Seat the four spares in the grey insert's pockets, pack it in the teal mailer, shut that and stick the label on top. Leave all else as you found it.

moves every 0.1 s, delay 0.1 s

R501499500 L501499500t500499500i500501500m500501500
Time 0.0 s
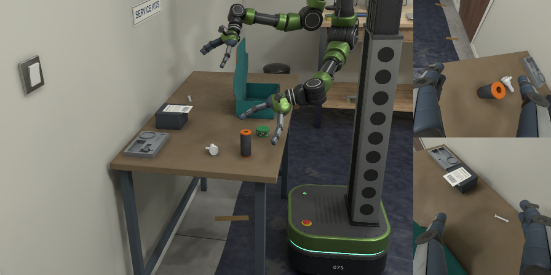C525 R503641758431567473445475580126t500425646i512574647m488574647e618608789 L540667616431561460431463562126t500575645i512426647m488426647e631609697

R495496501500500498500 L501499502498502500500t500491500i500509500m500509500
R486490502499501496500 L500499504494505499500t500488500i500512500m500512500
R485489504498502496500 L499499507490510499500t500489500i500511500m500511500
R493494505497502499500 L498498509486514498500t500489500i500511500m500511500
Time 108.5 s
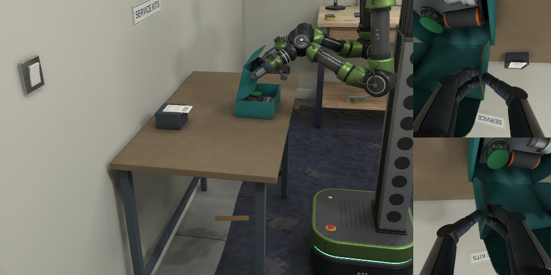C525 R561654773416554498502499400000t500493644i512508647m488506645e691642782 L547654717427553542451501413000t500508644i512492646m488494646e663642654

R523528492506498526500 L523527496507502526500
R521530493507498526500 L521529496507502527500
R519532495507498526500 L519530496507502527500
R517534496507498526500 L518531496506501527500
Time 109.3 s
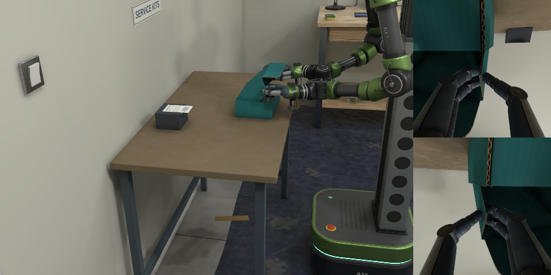C525 R572670771400501501499513401000t500493644i512508647m488507645e698640790 L558670714411501547454487412000t500507644i512492646m488494646e668639645

L503505501501501505500
hold
hold
hold
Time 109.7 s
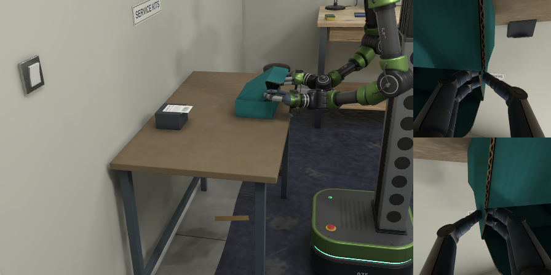C525 R573672771400494500499515401000t500493644i512508647m488506645e697640790 L559672714412494548454485413000t500508644i512492646m488494646e667639645

Rt500514493i500484492m500492496
Rt500505498i500494498m500497499
Rt500499500i500501500m500501500 Lt500482491i500520489m500511494
Rt500498500i500502500m500502500
Rt500497500i500503500m500504500
Rt500497500i500504500m500505500
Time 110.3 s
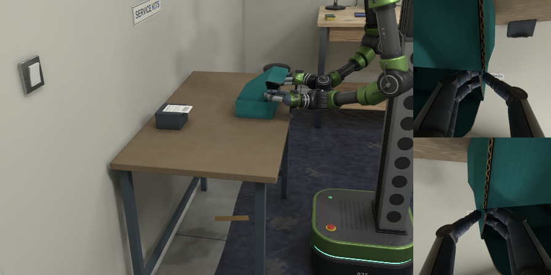C525 R573672770400494500499515401001t500490645i512510647m488508646e697640790 L559672714412494548454485413000t500508644i512492646m488494646e667639645

Rt500498499m500503500
hold
hold
hold
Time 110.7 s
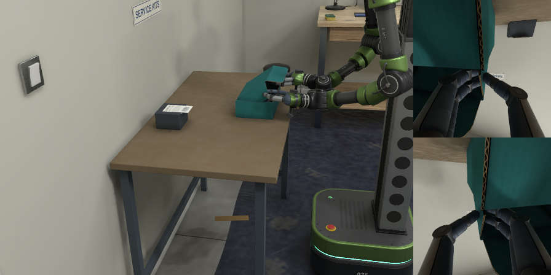C525 R573672770400494500499515401008t500487644i512513647m488511645e697640790 L559672714412494548454485413000t500508644i512492646m488494646e667639645

R503500500
R512501497t500499501i500501500m500501501
R523501494i500501499m500502501
R533502491t500498501
R538501490501499499500t500495501i500504500m500506501
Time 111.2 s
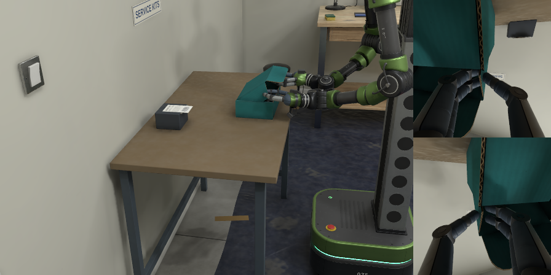C525 R579673769400494500499515401010t500486645i512514647m488513646e698639794 L559672714412494548454485413000t500507644i512492646m488494646e667639645

R541498491504498494500t500487500i500512500m500514500
R541493492507497488500t500479500i500520500m500521500
R540489491509496483500t500481500i500520500m500520500
R538486490511495480500t500487500
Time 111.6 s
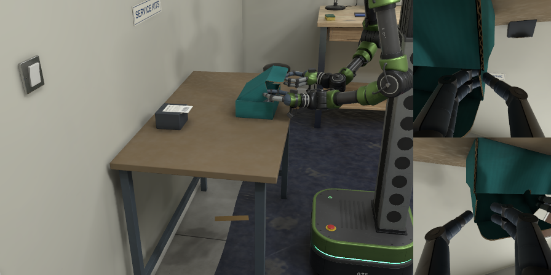C525 R590672766400502498502519402039t500471645i512527647m488527647e699636803 L559672714412494548454485413000t500507644i512492646m488494646e667639645

R534483488511494479500 Lt500483492i500521488
R529481485512493479500
R522479482512492479500i500501500
R516478480512492479500
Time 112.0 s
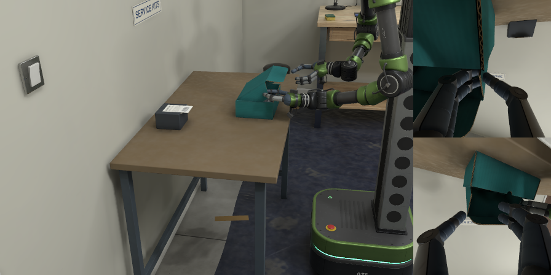C525 R601667761404528493515530406058t500462645i512537647m488537647e695630821 L559672714412494547454485413000t500508644i512493646m488494646e667639645

R509476478512492479500
R503475477513492479500
R496474475513491479500
R490473474512491479500
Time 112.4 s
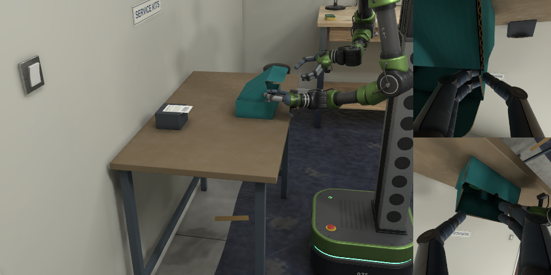C525 R603661755412547491529536411058t500462645i512537647m488537647e693629823 L559672714412494547454485413000t500508644i512492646m488494646e667639645

R483472474512491479500
R478472475512491479500
R473473477511490479500
R469474478510490479500
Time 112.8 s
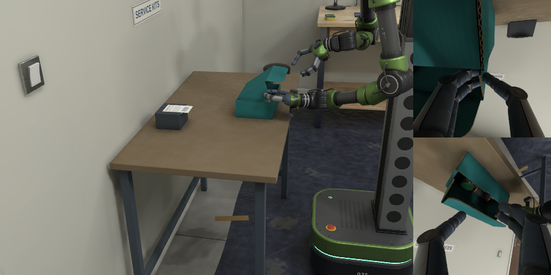C525 R597652746429570490548538421058t500462645i512537647m488537647e693637807 L559672714412494547454485413000t500508644i512492646m488494646e667639645

R466476481509490479500
R465478484509490478500
R464482489507490478500
R464486493506489477500
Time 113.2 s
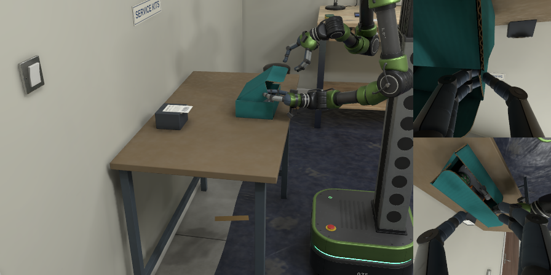C525 R588647741446584491562532428058t500462645i512537647m488537647e686642791 L559672714412494547454485413000t500508644i512492646m488494646e667639645

R466490499504489477500 Lt500484492i500522487
R469494504503489477500
R472498509501490477500
R476502513500490477500
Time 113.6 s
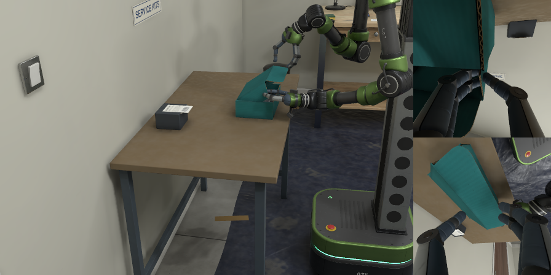C525 R577644741473596490577515439058t500462645i512537647m488537647e666644772 L559672714412494547454485413000t500508644i512492646m488494646e667639645

R480507517499491478500
R485511517498492480500
R490519512498494486500
R495524506499496492500
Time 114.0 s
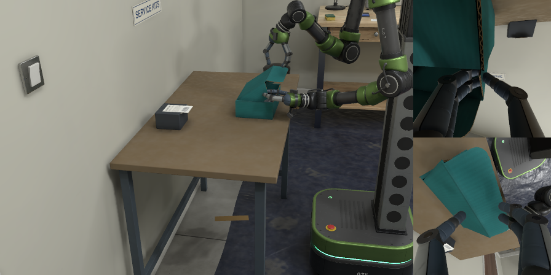C525 R572648746496599487584496446058t500462645i512537647m488537647e654643769 L559672714412494547454485413000t500508644i512492646m488494646e667639645

R499525501
R500521499
R501514499
hold
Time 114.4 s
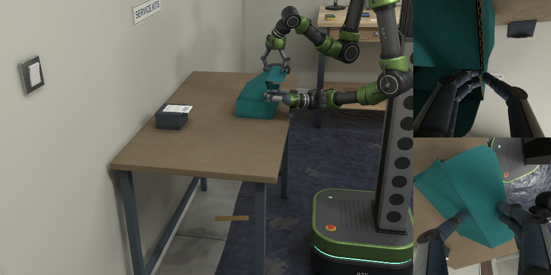C525 R571655746499599486585494447058t500462645i512537647m488537647e656643770 L559672714412494547454485413000t500508644i512492646m488494646e667639645

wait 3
Lt500492496i500512494m500506497
Lt500499500i500501500m500501500
Lt500502500i500499500m500499500
Lt500503500i500498500m500497500
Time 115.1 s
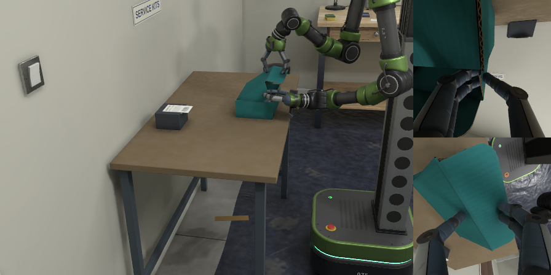C525 R571655746499599486585494447058t500462645i512537647m488537647e656643770 L559672714412494547454485413000t500509645i512491647m488493646e667639645

Lt500504500i500497500m500496500
Li500497500
Rt500500501
Lt500502500i500498500m500497500
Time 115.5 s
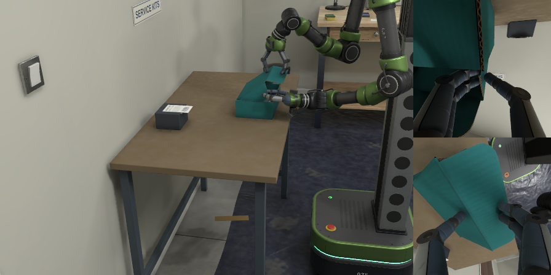C525 R571655746499599486585494447058t500462646i512537647m488537647e656643770 L559672714412494548454485413007t500513645i512488647m488489646e667639645

Li500498500m500497500
Lt500502501
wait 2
L508500498m500499500
Rt500500499 L519500495
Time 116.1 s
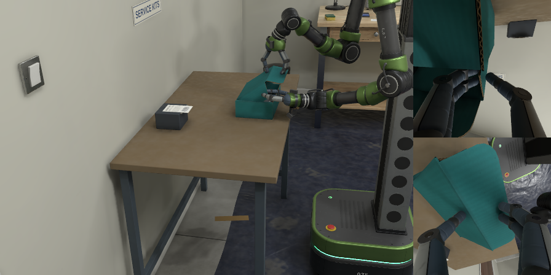C525 R571655746498599486585494447058t500462646i512537647m488537647e656643770 L559672714412494548454485413012t500515646i512486647m488487646e667639645

L529501492
L536501489499500500500
Rt500501500 L531497482496500497500t500498499i500501499
Rt500501500 L519491473492500492500t500494498i500504499m500504499
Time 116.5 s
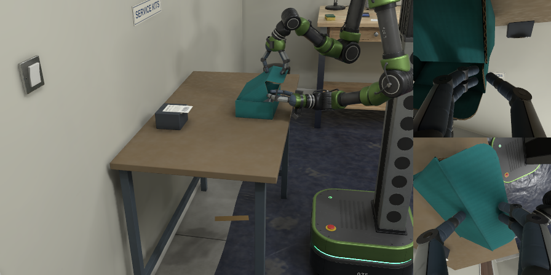C525 R571655746499599486585494447058t500462645i512537647m488537647e656643770 L565673712412495547454485413012t500515646i512486647m488486646e667638640

L505485467488499488500t500498499i500501500m500501500
L494480465485499484500t500495498i500504499m500504499
L487477470484500482500t500501501i500500501m500501501
L481474477485501480500t500498500i500502500m500502500
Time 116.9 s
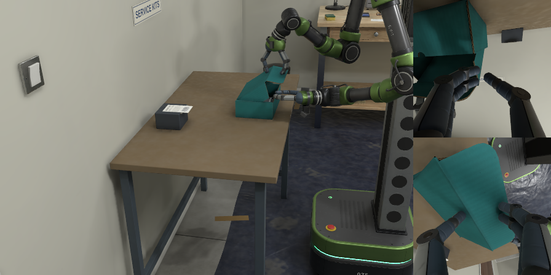C525 R571655746499599486585494447058t500462645i512537647m488537647e656643770 L568669702412513546452480415005t500511644i512489646m488488646e681631633

L475473486486502479500t500495498i500505498m500504498
L470472494487503478500t500502501i500499500m500499500
L465472503489504478500i500499501m500499501
L462474511490506478500
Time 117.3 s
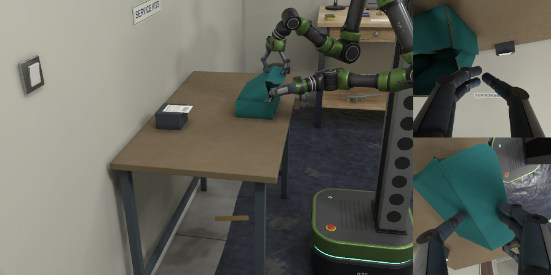C525 R572655746499599486585494447058t500462645i512537647m488537647e656643770 L562663697418537544447479418000t500508643i512491645m488491645e688631642

Rt500501501 L460477520491507477500t500502501i500499501
L459481528492508476500
L459486535492510476500
L458490541493511476500
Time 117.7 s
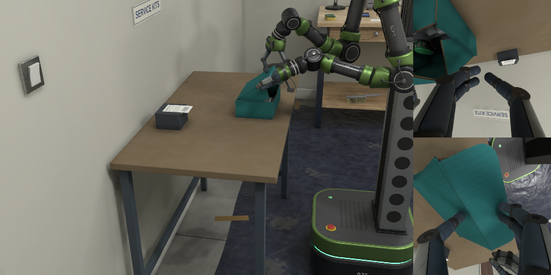C525 R571655746499599486585494447058t500462646i512537647m488537647e656643770 L547656702434561543438487423007t500513646i512489647m488489647e669641658

L459495545493511476500
Rt500501500 L459499549494511476500
L461505552494511476500
Rt500501499 L463511554494512477500
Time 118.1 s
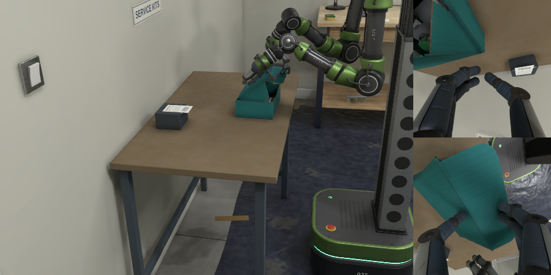C525 R571655746498599487585494447058t500462646i512537647m488537647e656643770 L536655714454577544429497430007t500513646i512489647m488489647e647645668

L465519556493512477500
L468526557493513478500
L473534557492513479500
L479541555492512481500
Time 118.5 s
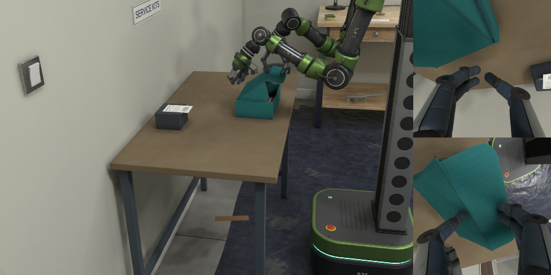C525 R571655746499599486585494447058t500462645i512537647m488537647e657643770 L525661731480588542421511439007t500513646i512489647m488489647e622640681

L485544549492511483500
L493543541493509486500
L501538528495507490500
L510532514
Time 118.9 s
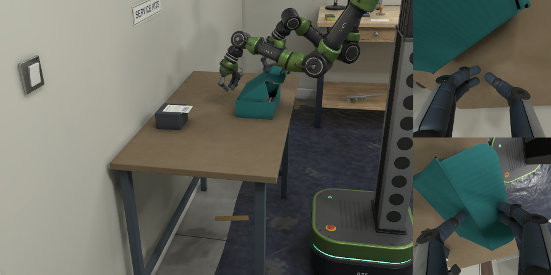C525 R571655746499599486585494447058t500462645i512537647m488537647e657643770 L519676748505594535417523449007t500513646i512489647m488489647e604630695

L514524504
L516515498
L513508497
Rt500500501
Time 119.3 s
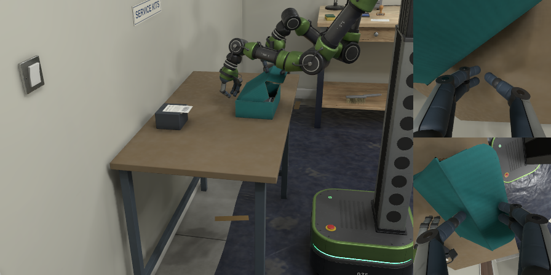C525 R571655746499599486585494447058t500462645i512537647m488537647e657643770 L523683751509594533417525451007t500513646i512489647m488489647e605631695

hold
hold
Li500499500
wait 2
R500503500502500507500 L501500499
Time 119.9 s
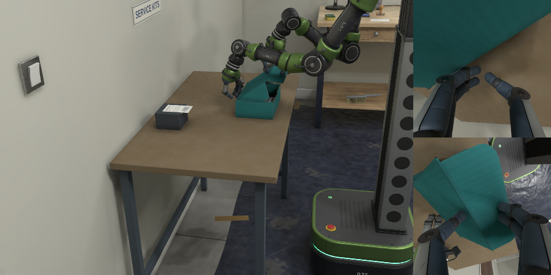C525 R571655746499599486585494447058t500462646i512537647m488537647e657643770 L524684750509594533417525451007t500513646i512489647m488489647e607632694

R499507500504500514500 L500500498i500498500
R498510500506500521500 L499499498
R497510501506500524500t500500499 L500499498
R496510501506499524500i500499500
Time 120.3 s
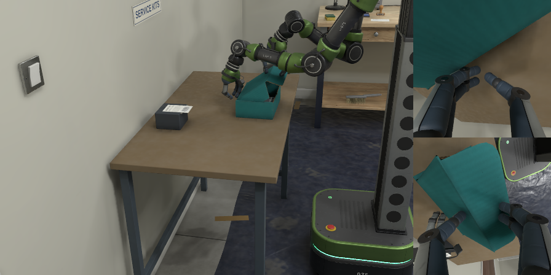C525 R571657746488599490585505447058t500462646i512538647m488537647e662644772 L524684750509594533417526450007t500513646i512489646m488489647e607632694

R495511501506499522500
R492512502504499516500
R489512503503499510500
R489510503m500499500
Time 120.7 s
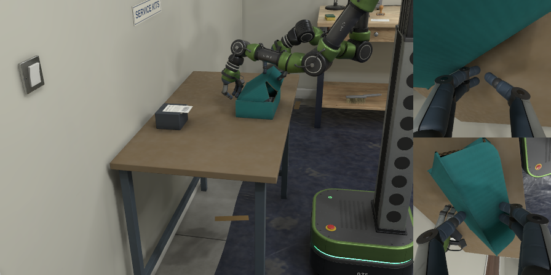C525 R569660747466594496581527449059t500462645i512538647m488538647e673645777 L524684749509594533417525450007t500513646i512488646m488489647e607632694

R490508503501500501500 Li500499501
R491507502m500498500
R492506502499500498500m500497500
R492506502
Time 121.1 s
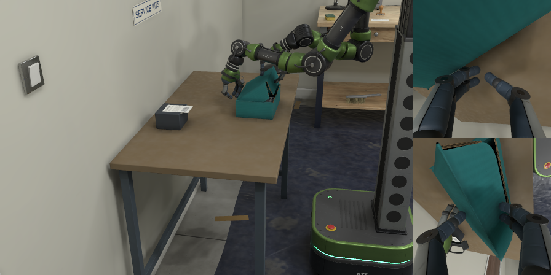C525 R565663748463593496581530450059t500462645i512538647m488539646e674645777 L524684749509594533417525450008t500513646i512488647m488489647e606632694

R493506502
R497509501501501502500m500496501
R501512500502501507500
R505515499504501512500m500495500
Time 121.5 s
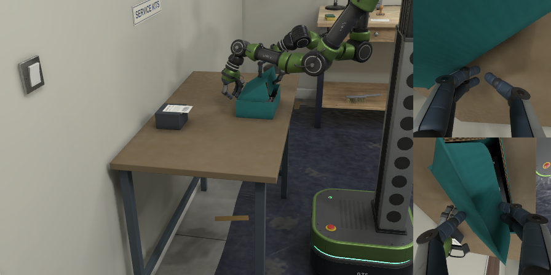C525 R563665748464593495581529450059t500462645i512537647m488540646e672645776 L524684749509594533417525450007t500513646i512488647m488489647e606632694

R507516498504500514500t500499501i500501500
R508516498
R507514498501500505500t500497501i500503500m500497500
R507509498499501495500 Li500499500
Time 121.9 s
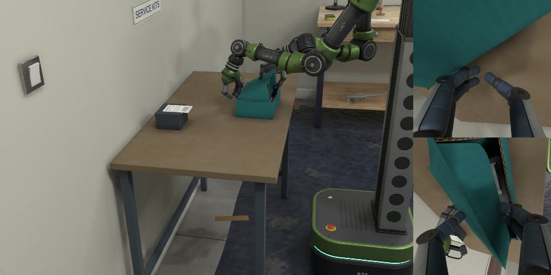C525 R565669748453588499577540451061t500460646i512538647m488539647e679644780 L524684749509594533417525450007t500513646i512489647m488489647e606632694

R506506498497501486500t500497500i500503500m500499500
R506504498495501480500m500499500
R506505498494500477500 Li500499500
R507509497494500478500m500498500
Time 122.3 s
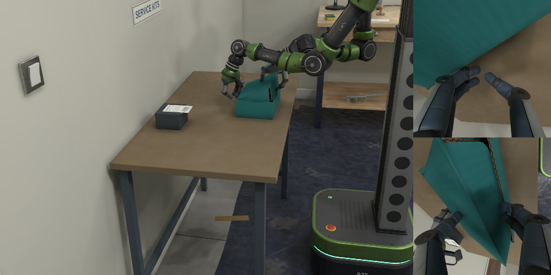C525 R567671747463593496581530449068t500455646i512541647m488541647e676644778 L524684749509594533417525450007t500513646i512488647m488489647e606632694

R507513498494500480500t500502500m500501500 L500498500
R507515498495500484500 L493489502
R505515499497500489500t500504500m500502500 L486481503500498500500t500504500i500496500m500496500
R504513499498500493500 L482478499501493500500t500510500i500490500m500489500
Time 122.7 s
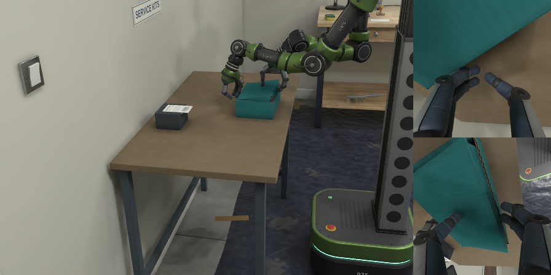C525 R569675746482598491585511448070t500454646i512541647m488540647e670645775 L523683750509594533417525450008t500513646i512488647m488489647e605631695

R503511499t500505500 L483483493502487500500
Rt500505500 L485488487504481500500
R502504499t500505500 L487493484504478500500m500497500
L491497487504483500500
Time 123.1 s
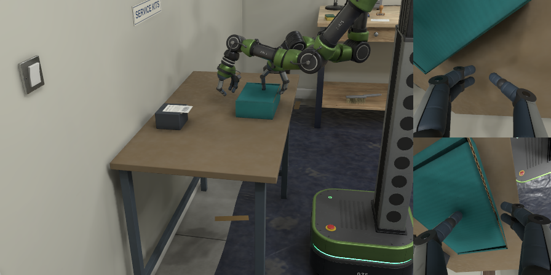C525 R570678746486598490585507448069t500455645i512541647m488541647e670645775 L517678748504593536425527440027t500522646i512479647m488479647e602629694

Rt500506500 L495499492502490500500
hold
Rt500507500
hold
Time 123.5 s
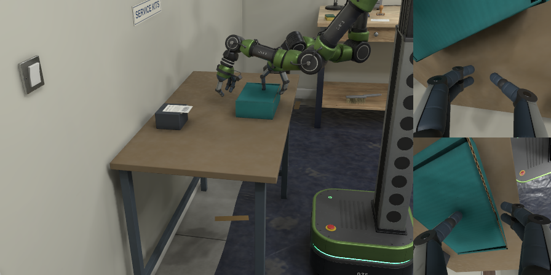C525 R570678746485598490585508448069t500455645i512541647m488541647e670645775 L515678746500592539432529432028t500523646i512478647m488478647e602630694

Rt500508500
R502501499 L501499498500499500500
R502491500 L498499494502492500500
R501480501498501498500i500496500m500496500 L494498488504485500500
R495475505494506497500t500510500i500488500m500488500 L491498483505479500500
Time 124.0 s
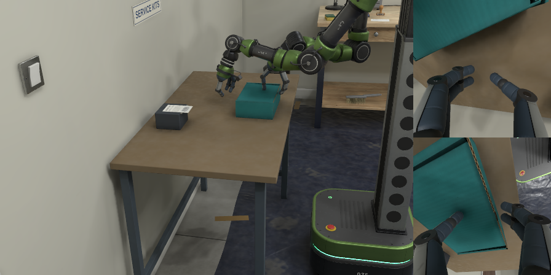C525 R570677746486599490585507448065t500459645i512541647m488541647e670645775 L515678745499592539433529431028t500523646i512478647m488478647e602630693

R490476510491510496500t500512500 L490497480506476500500
R486482514488514495500t500512500i500488500m500488500 L489497480507475500500
R484487517486517494500t500512500i500487500m500488500 L489498479507474500500
R483489519484518494500t500512500i500487500m500487500 L489498479507474500500
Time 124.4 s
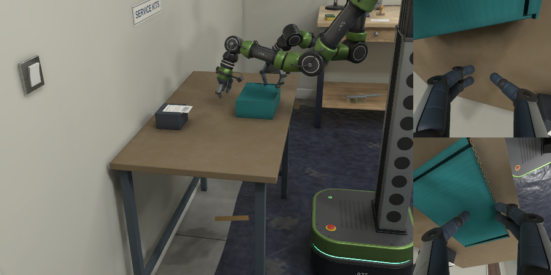C525 R568671748488598484581500441041t500472645i512530647m488530647e666644774 L512677740490590543451533419028t500523646i512478647m488478647e603631691

R482491520484519493500t500512500i500487500m500487500 L490498479507475500500
R482491520484519493500t500502500i500495500m500494500 L489498479508475501500
R482491520484519493500t500506498i500494498m500494498 L490498479508475501500
R483491520484519494500t500503500i500496500m500496500 L489498479509475501500
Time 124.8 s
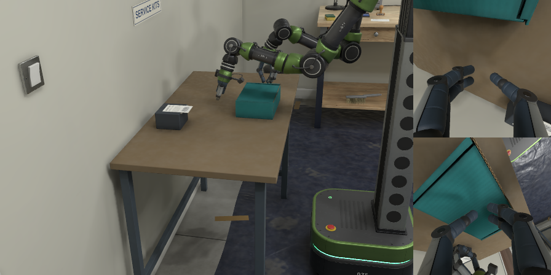C525 R561667755491594467565481426016t500483645i512516647m488516647e656643774 L507677733475585546478541412028t500523646i512478647m488478647e604632687

R483491520484519494500t500506498i500495498m500495498 L489498479509475500500
R483492519484519494500t500511496i500491497m500491497 L489499479509476500500
R483492519485518494500t500500501i500499500m500498500 L489499479510476500500
R484492518485518494500t500502500i500498500m500498500 L489500479510476501500
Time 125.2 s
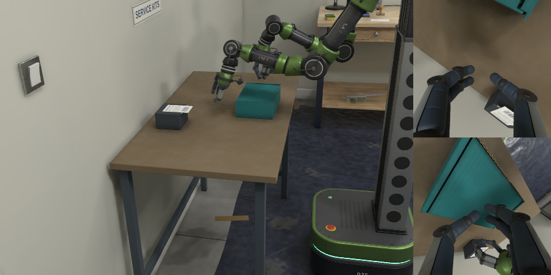C525 R556665760489588455549465420004t500490643i512511645m488511645e651642775 L504676727464581546498549413028t500523646i512478647m488478647e604633685

R485492517486517494500t500495503i500503502m500503502 L489500479510476501500
R488493515488514495500 L489500479510476501500
R491495511491510496500 L489500479510476501500
R495497507495506498500 L488501479511476501500
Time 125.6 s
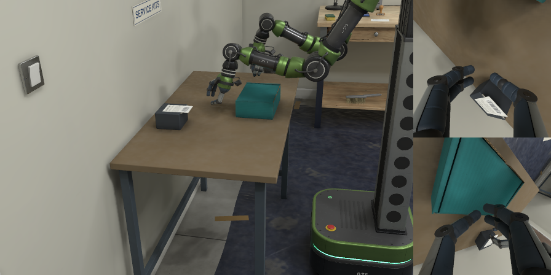C525 R551663765485581444532450419005t500489645i512511646m488511646e645641777 L500676721452576544520558421028t500523646i512478647m488478647e604633683

R498498503 L488502479511476501500
L488503479512476502500
L488503479512476502500
L488504479512477502500
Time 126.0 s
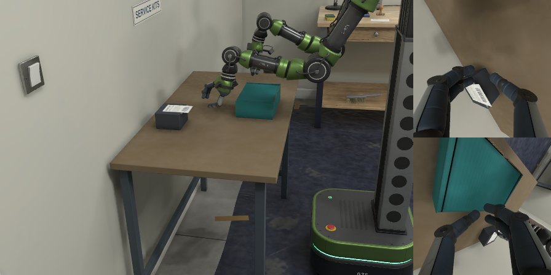C525 R550662767484579441527446420007t500488646i512511646m488512646e644640778 L495677713439570537540568438028t500523646i512478647m488478647e605634680

L487504480512477502500
L487505480513477502500
L487505481513477503500
L487505481513478503500
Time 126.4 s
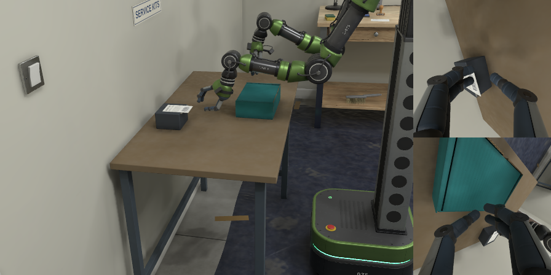C525 R550662767484579441527446420007t500488646i512511646m488512646e644640778 L490678707429564530551576459028t500523646i512478647m488478647e605634678

L488505482512480503500
L490504485511483502500
L492503488508487502500
L496502493505492501500
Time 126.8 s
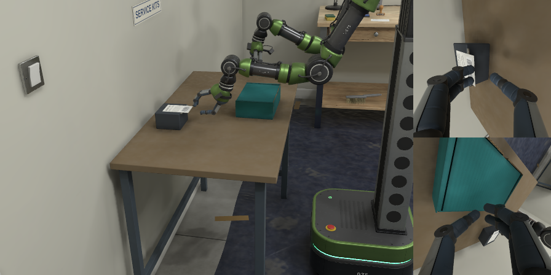C525 R550662766484579441527446420007t500488646i512511646m488512646e644640778 L486680701422559522555581481028t500523646i512478647m488478647e605635676

L498500497
hold
hold
hold
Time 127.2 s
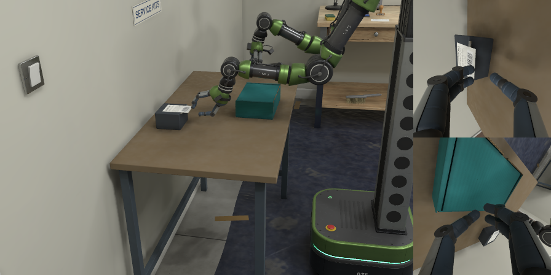C525 R550662766484579441527446420007t500488646i512511646m488512646e644640778 L485680700420557519556582486028t500523646i512478647m488478647e605634676

L492499503t500495500i500505500m500505500
L484499507
L478498509t500497500i500502500m500502500
L477499510t500496499i500503499m500503499
L479498508t500499500i500501500m500501500
